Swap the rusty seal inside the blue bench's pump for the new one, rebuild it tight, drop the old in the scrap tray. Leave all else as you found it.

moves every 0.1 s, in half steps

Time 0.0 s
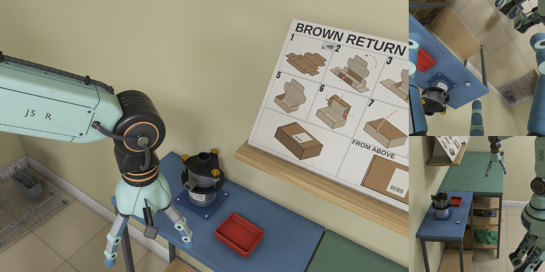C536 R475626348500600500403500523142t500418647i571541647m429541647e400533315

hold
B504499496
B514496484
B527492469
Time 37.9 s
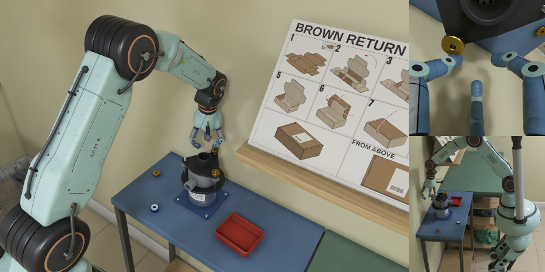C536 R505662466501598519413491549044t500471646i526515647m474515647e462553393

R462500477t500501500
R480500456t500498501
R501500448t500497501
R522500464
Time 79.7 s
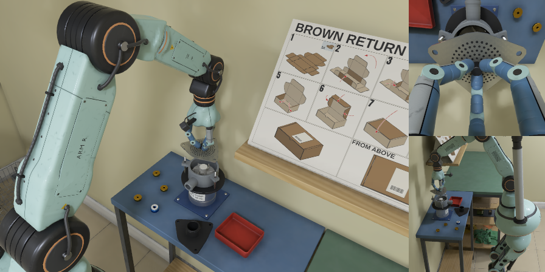C536 R501647446501600501458500591011t500487646i511506646m488507646e456545383

R465458548t500515492i483490488m519489488
R453498565i482489488m520488488
R446538574
R442560579i482490488
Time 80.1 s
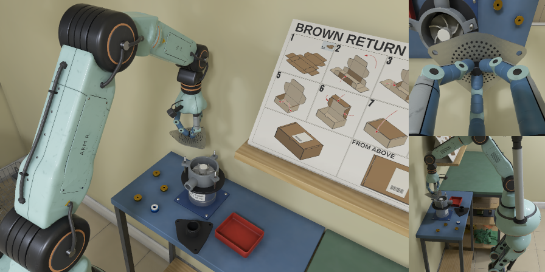C536 R491649461501600500457500590010t500487646i511506646m488507646e454547389

R443574577
R445582571
R456588557
R469588542
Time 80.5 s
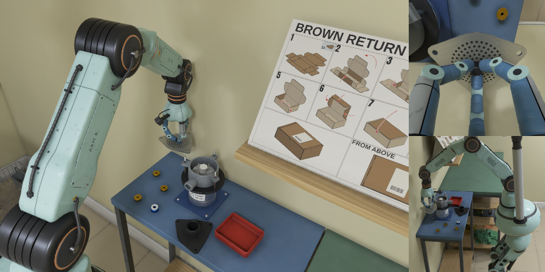C536 R480667475500600500458501591010t500487646i511506646m488507646e454557403

R480590527
R491592516
R497592508
R499592502
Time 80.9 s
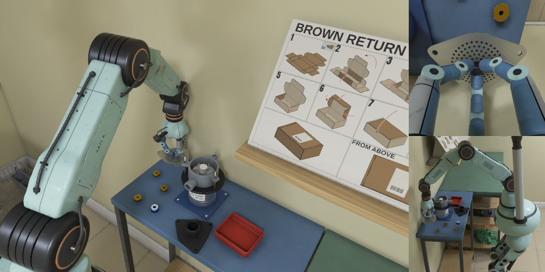C536 R478685478500600500457500591010t500487646i511506646m488507646e456568413

R500584500
R500570500
R501550498m519487487
R501530498
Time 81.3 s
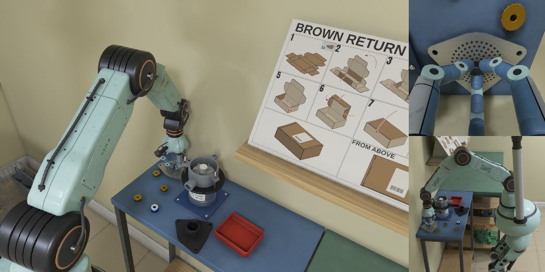C536 R478700478500600500457500591010t500487646i511506646m488507646e458576419

R500510500
hold
hold
hold
R500500500t500512494i486493492m515490491
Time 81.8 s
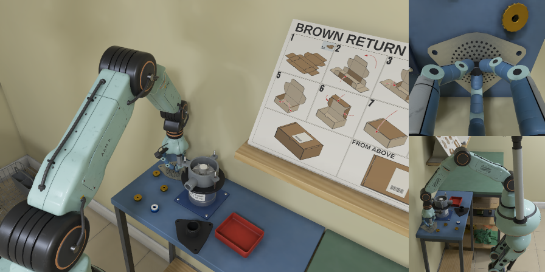C536 R478702478500600500457500591010t500487646i511506646m488507646e458577419

Rt500504498i495497497m505497497
Rt500499500i501500500m499500500
Rt500497500i503501500m497501500
Rt500495500i504502500m496502500
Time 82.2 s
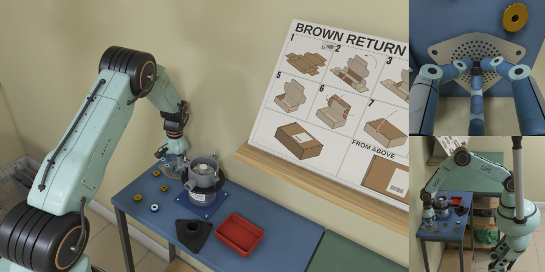C536 R478702478500600500457500591015t500484646i513507646m486508647e458577419

Rt500483500i515509500m485509500
Rt500473500i524514500m477514500
Rt500466500i531518500m470518500
Rt500464500i533519500m468519500
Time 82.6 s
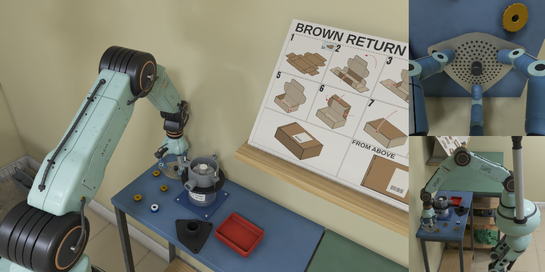C536 R478702478500600500457500591075t500453647i539522647m461523647e458577419

hold
Rm487507499
Ri505503499
hold
hold
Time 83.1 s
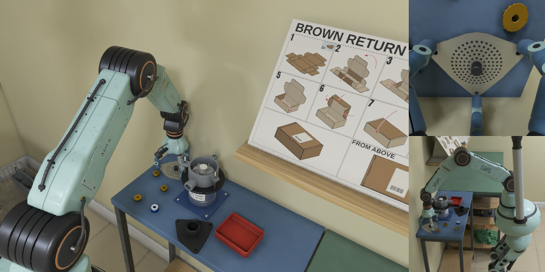C536 R478702478500600500457500591116t500434647i557532647m443533647e458577419

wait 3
R500498500
R500496500
R500486500
R498470499
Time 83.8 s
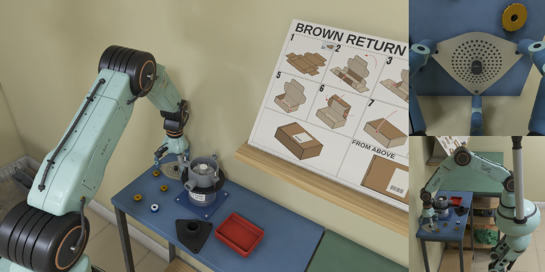C536 R478700478500600500457500591116t500434647i557533646m443533647e458576418

R498442499
R501418498
R505398494
R512384484
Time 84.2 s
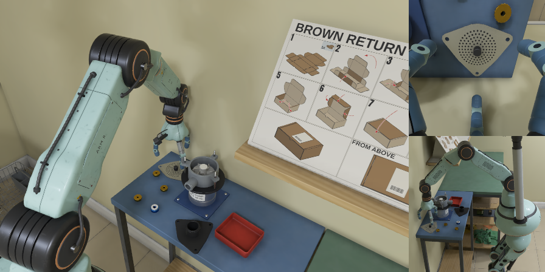C536 R478683478500600501457500590116t500434647i557533646m443533647e455566412

R526390464499488502500
R542404446497474500500
R556424427497462500500
R565446414499452502500
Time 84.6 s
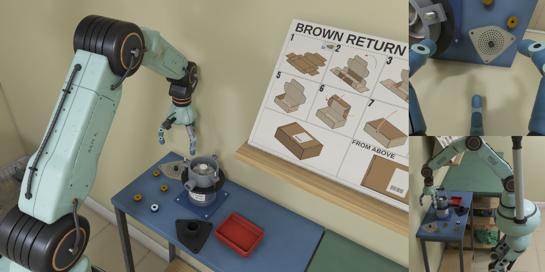C536 R487662466500600500442500582116t500434647i557533646m443533647e455554398

R569462409499450502500
R567474412498456499500
R555490429498464499500
R538506451497474500500
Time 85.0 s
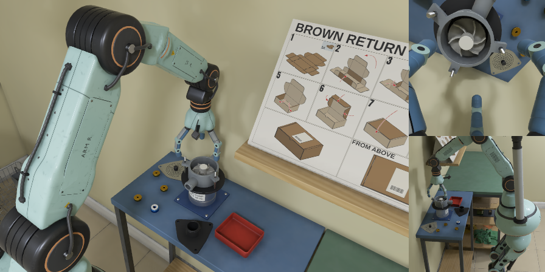C536 R500656448500600501419499558116t500434647i557533646m443533647e458547386

R521520475497486500500
R509526491
R502518497
hold
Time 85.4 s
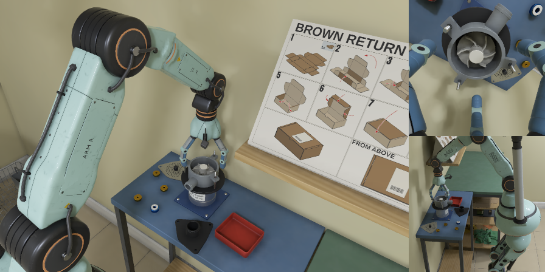C536 R503660444499600499415500553116t500434647i557533646m443533647e460548387

hold
hold
R500510500
R500522500
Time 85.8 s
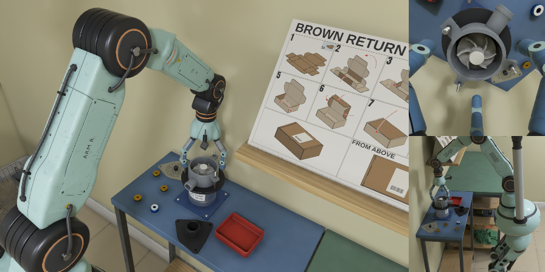C536 R503662444500600499415500553116t500434647i557533646m443533647e460549387

R500538500
R500548500501500498500
R500542500
R500528500
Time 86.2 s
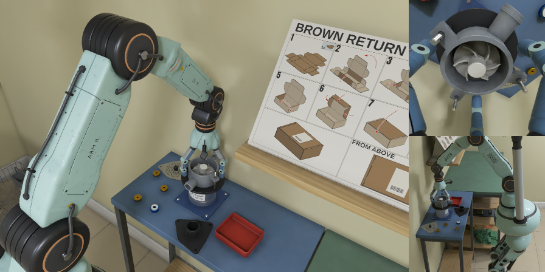C536 R503671444500600500415500553116t500434647i557533646m443533647e462551390

hold
R500502500
R500500500
hold
Rt500506500i495498500m505498500
hold
